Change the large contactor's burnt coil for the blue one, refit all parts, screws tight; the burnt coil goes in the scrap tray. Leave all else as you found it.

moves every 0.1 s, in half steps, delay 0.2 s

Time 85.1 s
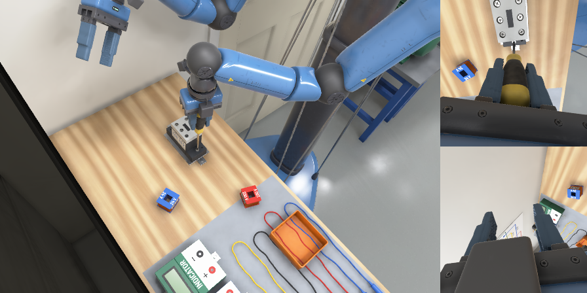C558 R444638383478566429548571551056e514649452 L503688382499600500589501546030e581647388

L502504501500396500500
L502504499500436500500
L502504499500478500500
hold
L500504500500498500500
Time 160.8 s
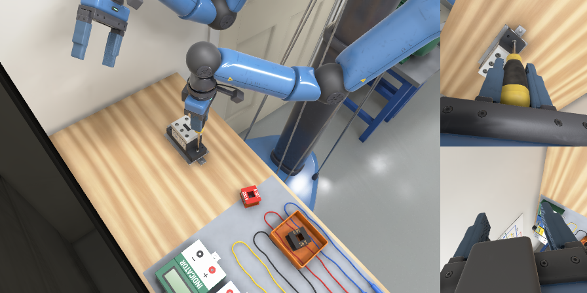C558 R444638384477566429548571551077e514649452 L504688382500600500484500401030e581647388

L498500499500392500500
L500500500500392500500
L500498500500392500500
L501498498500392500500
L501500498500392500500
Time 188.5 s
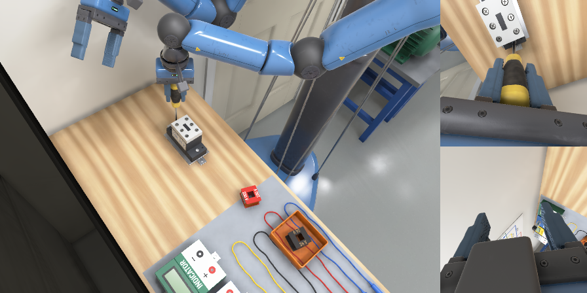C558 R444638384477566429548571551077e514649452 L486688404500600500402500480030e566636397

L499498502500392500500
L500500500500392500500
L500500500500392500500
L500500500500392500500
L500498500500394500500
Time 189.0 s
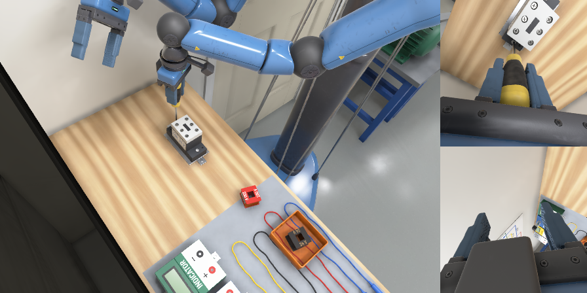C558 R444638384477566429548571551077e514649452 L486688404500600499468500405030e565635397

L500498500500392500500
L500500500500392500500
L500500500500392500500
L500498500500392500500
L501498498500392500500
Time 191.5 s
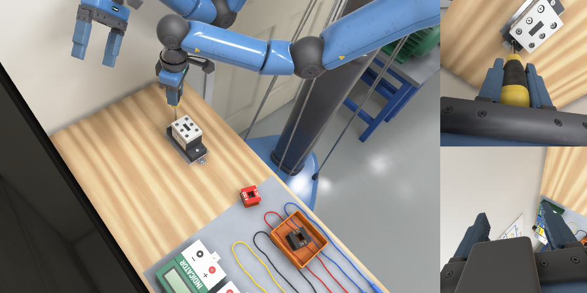C558 R444638384477566429548571551077e514649452 L486688404499600500452500412030e566636397

L502506499498610499500
L502506499498610499500
L501506498499610498500
L501506498501610498500
L501506498500610500500
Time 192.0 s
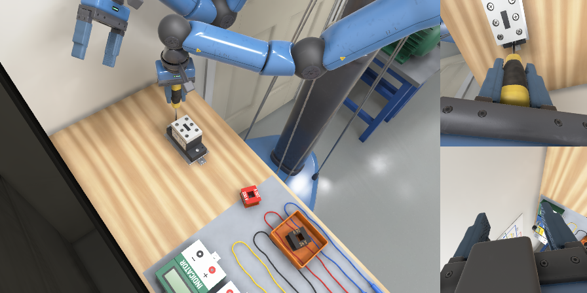C558 R444638384477566429548571551077e514649452 L486688404499600500401499486030e566636397

L502506499500610500500
L501506498500610500500
L500506500498610499500
L500506500498604499500
L501506498500564500500
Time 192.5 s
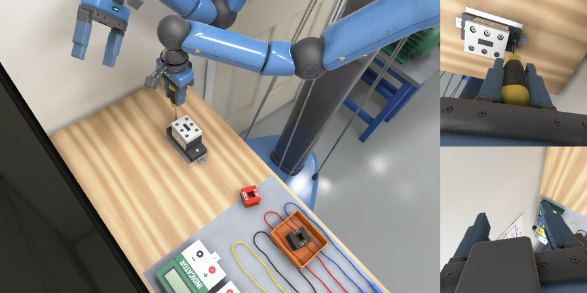C558 R444638384477566429548571551077e514649452 L486688403500600501446499584030e565635397

L501506498500522500500
L502506499500506500500
hold
L500504500
L500500500
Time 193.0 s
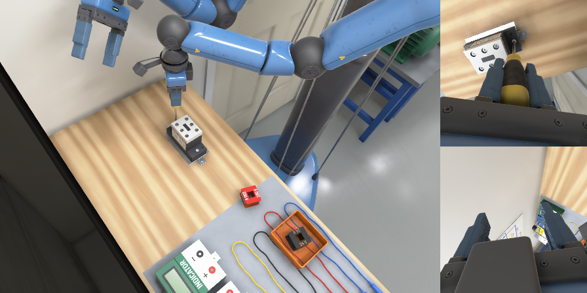C558 R444638384477566429548571551077e514649452 L486688403500600500482500598030e565635397

L500494500500494500500
L500494500500454500500
L502496501501412498500
L502498501500396500500
L502498501500394500500
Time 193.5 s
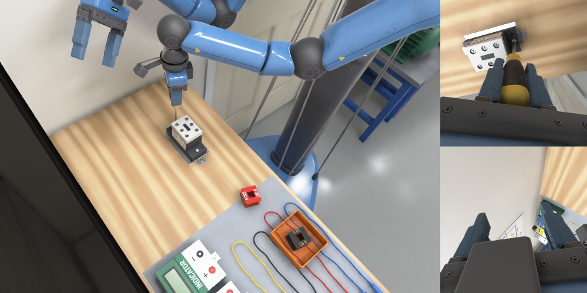C558 R444638384477567429548571551077e514649452 L486688403500600500467500594030e566636397

L502498501500394500500
L500498500500392500500
L499500502500392500500
L499500502500392500500
L500498500500392500500
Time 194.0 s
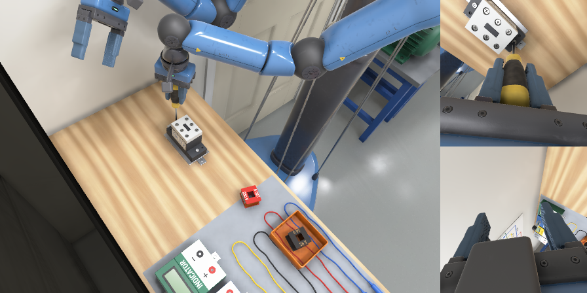C558 R444638384477566429548571551077e514649452 L486688403499600500402499521030e566636397

L502498501500392500500
L501498502500392500500
L499500502500392500500
L500500500500392500500
L500498500502392501500
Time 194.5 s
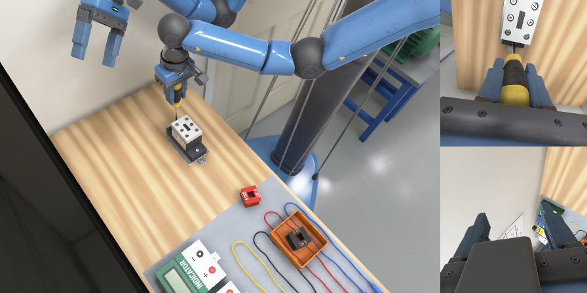C558 R444638384477566429548571551077e514649452 L486688404500600499440499420030e566635397

L500498500502392501500
L500500500500392500500
L500500500500392500500
L500498500500392500500
L500498500500392500500
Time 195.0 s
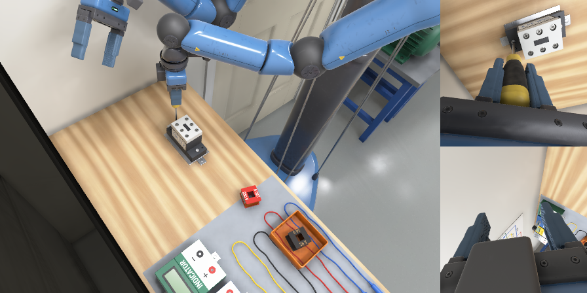C558 R444638384477566429548571551077e514649452 L486688404500600500529500404030e565635397

L500498500500392500500
L500500500500392500500
L501500498502392501500
L501498498502392501500
L500500500500398500500
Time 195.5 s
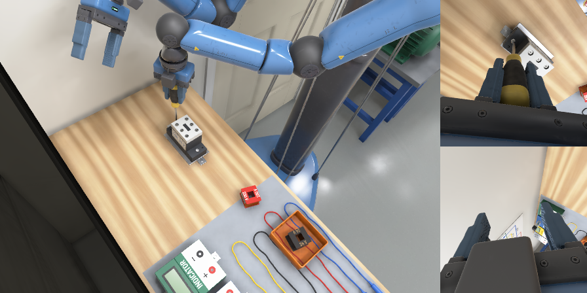C558 R444638384477566429548571551077e514649452 L486688404500600500599500487030e565635397

L500504500500438500500
L500508500500488500500
L502508501500542500500
L502508501500588500500
L502508501500606500500
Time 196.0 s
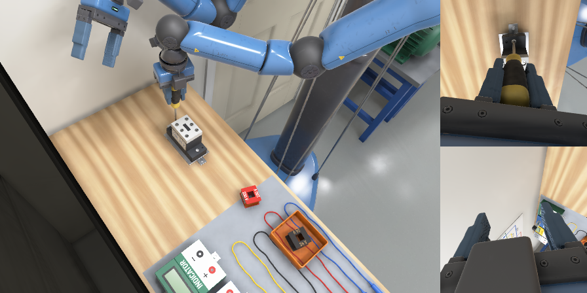C558 R444638384477566429548571551077e514649452 L485688403500600500591500542030e565635397

L502506501500610500500
L502506501500610500500
L502506501498610499500
L502506501498610499500
L502506501501610498500
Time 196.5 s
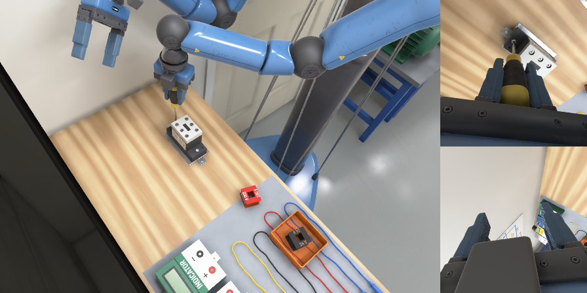C558 R444638384477566429548571551077e514649452 L486689404500600500582500443030e565635397

L502506501501610498500
L502506501500610500500
L504506499500610500500
L502506499500610500500
L502506499498608499500
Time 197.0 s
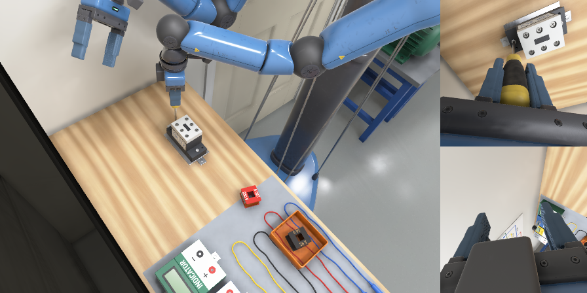C558 R444638384477566429548571551077e514649452 L486689404500600500502500400030e565635397

L502506501498610499500
L502506499498610499500
L502506499500610500500
L502506499500610500500
L502506499498610499500
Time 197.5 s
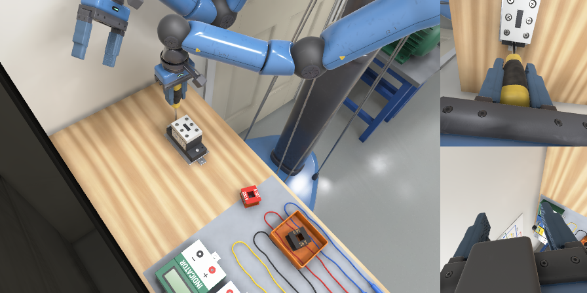C558 R444638384477566429548571551077e514649452 L486689404499600500415499447030e566636397

L501506498498610499500
L501506498500610500500
L501506498500610500500
L501506498498610499500
L500506500498610499500
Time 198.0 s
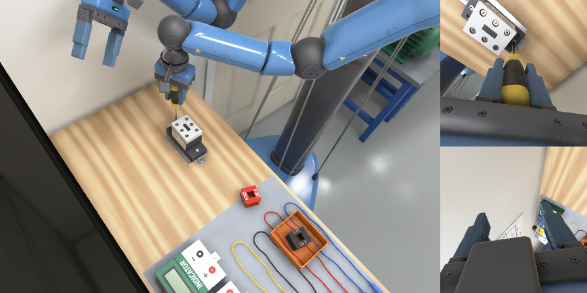C558 R444638384477566429548571551077e514649452 L486689403499600500417499555030e566636397

L501506498500602500500
L501506498500564500500
hold
hold
hold
